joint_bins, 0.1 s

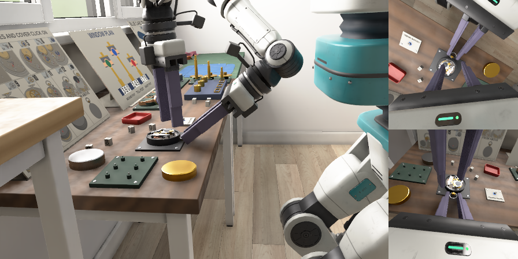R joints 92 -13 -122 107 -138 94 -44, 432 61 19, 79 -6 -62, -7 -100 0, 24. L joints 93 21 -98 89 -84 85 -81, 469 71 61, -5 1 -100, -54 84 3, 52. Torso joints 223. Base. Camera 337 804 272, 11 -95 -31, -99 -9 -6

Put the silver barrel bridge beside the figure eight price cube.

128 128 128 128 128 128 128 27 126 122 128 121 128 128 129 103 128 128 128 128
